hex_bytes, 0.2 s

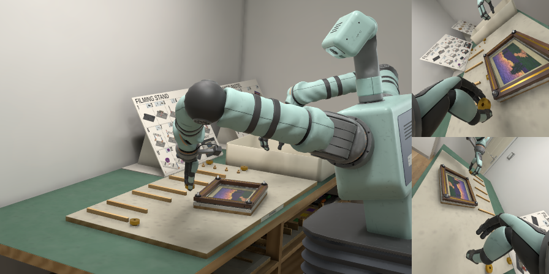R 244 428 1928, 0 100 0, -94 0 -34, 35, tips 12 16 105, 17 63 105, 3 63 105. L -26 470 1583, 0 100 0, 6 0 -100, 20, tips 12 -23 104, 17 -56 105, 3 -56 105. Base. Camera 560, 1 20 98, 100 -4 0

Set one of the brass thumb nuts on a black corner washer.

800800800800800800927800800800800800800800800800A008527BD8077F5A5FED7800800800800800800800800800800800800
